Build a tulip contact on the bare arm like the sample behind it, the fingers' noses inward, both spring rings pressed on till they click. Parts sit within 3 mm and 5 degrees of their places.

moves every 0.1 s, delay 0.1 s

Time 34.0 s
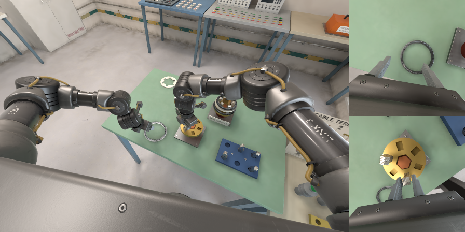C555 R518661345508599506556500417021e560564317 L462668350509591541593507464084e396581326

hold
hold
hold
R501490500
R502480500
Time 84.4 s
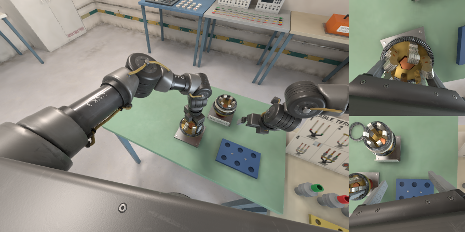C555 R592641334509591541598500478110e637549287 L526669351500600500557500418088e477568332

hold
L499492500
L500483500
L500470500
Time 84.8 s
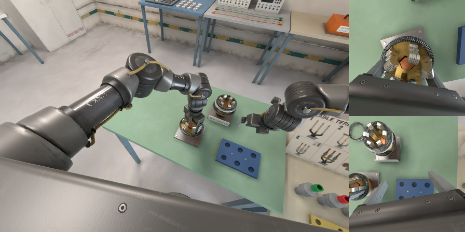C555 R592641334509591541598500478110e637549287 L526668351500600500557500418088e477568333

L500460500
L499456500
L500456499
L500463499
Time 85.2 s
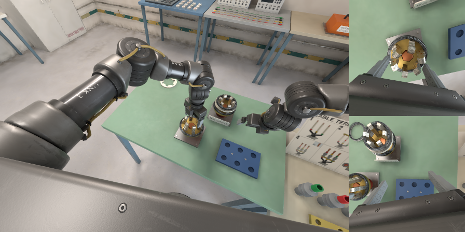C555 R592641334509591541598500478110e637549287 L526653351500600500557500418088e474557335

L500471500
L500485500
hold
L500501500
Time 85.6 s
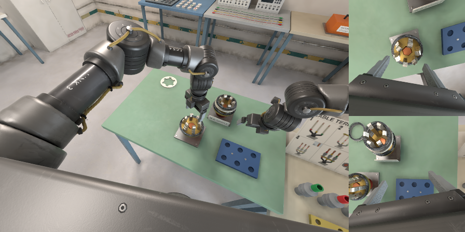C555 R592641334509591541598500478110e637549288 L526641351500600500557500418088e472549337

hold
hold
hold
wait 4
B500500503
